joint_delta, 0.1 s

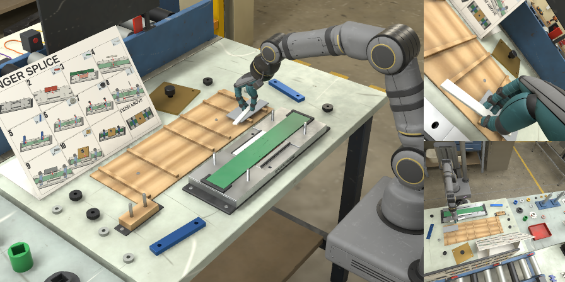R joints 1 16 -1 97 -3 36 -1, 547 -10 71, -12 -6 -99, 99 0 -12, 9, tips 12 27 105, 21 48 106, 6 51 105. Torso joints 427. Base. Camera -285 1113 953, 53 -62 -58, -77 -64 -2

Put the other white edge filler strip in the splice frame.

R435373506640429538603491t504513496i497493497m499495498 B500500500
